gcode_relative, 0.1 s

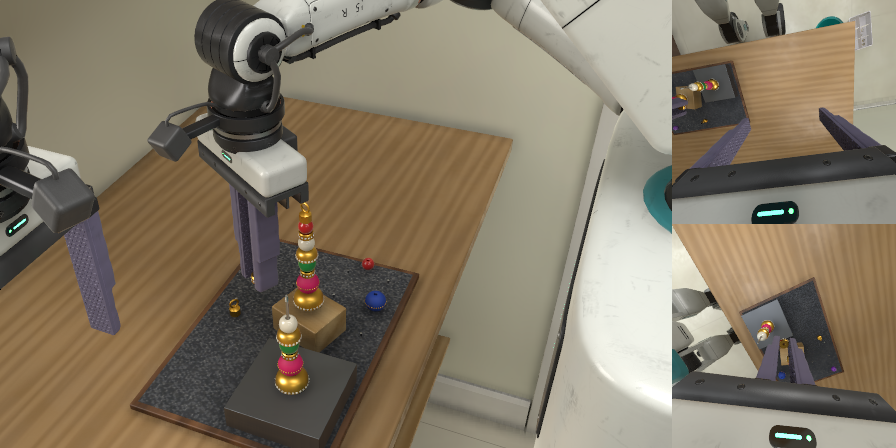R 458 -109 183, 1 0 -100, 86 -51 1, 17. L 497 147 267, 0 0 -100, 0 100 0, 128. Base. Camera 147 403 692, 32 -73 -60, -92 -39 -1

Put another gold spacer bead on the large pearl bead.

T1 G91 G1 X-11.5 Y5.1 Z6.2 A-0.1 B0.0 C1.8 S13.2
